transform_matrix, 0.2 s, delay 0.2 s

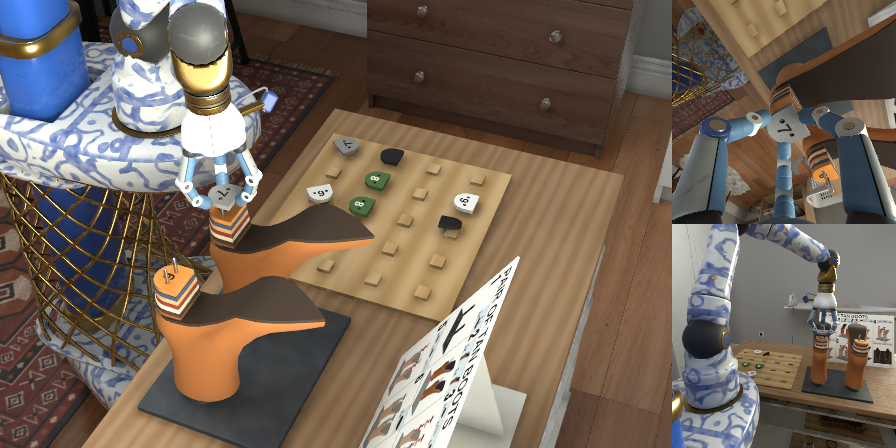R 363 -299 263, 2 1 -100, 45 -90 0, 37, tips 0 -25 146, 24 14 146, -23 14 146. Base. Camera 882 -1193 1100, -27 70 -66, 94 35 -2
matrix: 0.895 0.446 0.020 0.363 0.446 -0.895 0.007 -0.299 0.021 0.003 -1.000 0.263; gripper: 0.037; thumb: 0.000 -0.025 0.146; index: 0.024 0.014 0.146; middle: -0.023 0.014 0.146
base: 0.000 0.000 0.000

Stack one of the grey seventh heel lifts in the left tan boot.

matrix: 0.895 0.446 0.021 0.363 0.446 -0.895 0.006 -0.299 0.021 0.003 -1.000 0.245; gripper: 0.022; thumb: 0.000 -0.011 0.140; index: 0.005 0.002 0.137; middle: -0.006 0.004 0.138
